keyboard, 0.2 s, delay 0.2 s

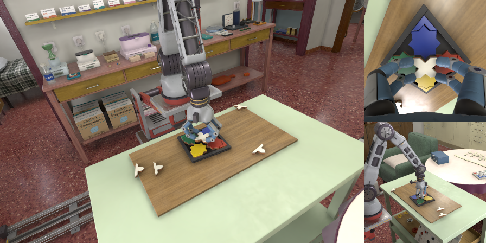R 14 514 623, 0 100 0, 92 0 -40, 39, tips 18 -28 131, 18 27 131, -18 28 130, -18 -27 131. Base. Camera 557, -7 57 82, 99 12 0

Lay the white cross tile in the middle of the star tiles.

> f5 x15
